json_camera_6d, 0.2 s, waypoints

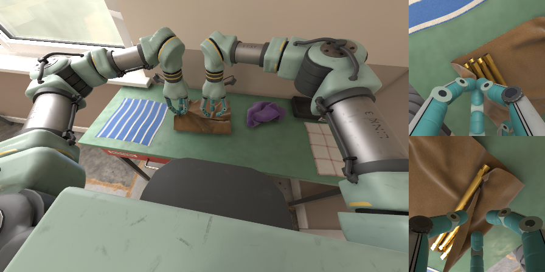R 37 -102 589, 1 66 75, 3 75 -66, 28, tips 0 -23 145, 20 11 144, -18 11 145. L -100 -107 570, 0 56 83, 6 -83 56, 0, tips 0 7 148, 7 -5 148, -8 -4 148. Base. Head 10 56. Camera 1247, 0 -56 -83
{"right": {"position": [0.037, -0.102, 0.589], "rotation": [0.999, -0.032, 0.009, 0.030, 0.751, -0.660], "gripper": 0.028, "thumb": [0.000, -0.023, 0.145], "index": [0.020, 0.011, 0.144], "middle": [-0.018, 0.011, 0.145]}, "left": {"position": [-0.100, -0.107, 0.570], "rotation": [-0.998, -0.046, 0.034, 0.057, -0.827, 0.560], "gripper": 0.000, "thumb": [0.000, 0.007, 0.148], "index": [0.007, -0.005, 0.148], "middle": [-0.008, -0.004, 0.148]}, "base": [0.000, 0.000, 0.000], "head": [0.173, 0.976]}

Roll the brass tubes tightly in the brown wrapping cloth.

{"right": {"position": [0.032, -0.095, 0.594], "rotation": [0.996, -0.072, 0.045, 0.081, 0.648, -0.757], "gripper": 0.014, "thumb": [0.000, -0.014, 0.142], "index": [0.009, 0.005, 0.140], "middle": [-0.007, 0.005, 0.141]}, "left": {"position": [-0.100, -0.107, 0.570], "rotation": [-0.998, -0.047, 0.034, 0.058, -0.827, 0.559], "gripper": 0.049, "thumb": [0.000, -0.027, 0.124], "index": [-0.033, 0.019, 0.110], "middle": [0.029, 0.017, 0.111]}, "base": [0.000, 0.000, 0.000], "head": [0.172, 0.976]}
